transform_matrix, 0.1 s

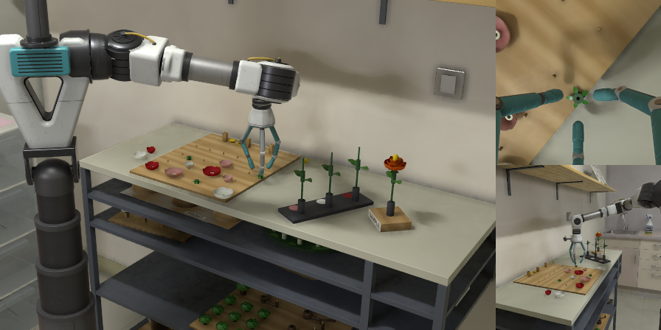R 263 -619 45, 0 0 -100, -61 -79 0, 45, tips 0 -29 199, 25 14 199, -25 14 199. Base. Camera -1778 -198 927, 91 -17 -39, -18 -98 1
matrix: 0.795 -0.607 -0.001 0.263 -0.607 -0.795 -0.005 -0.619 0.002 0.004 -1.000 0.045; gripper: 0.045; thumb: 0.000 -0.029 0.199; index: 0.025 0.014 0.199; middle: -0.025 0.014 0.199
base: 0.000 0.000 0.000

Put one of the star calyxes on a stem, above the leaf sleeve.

matrix: 0.795 -0.607 -0.001 0.264 -0.607 -0.795 -0.004 -0.619 0.002 0.004 -1.000 0.041
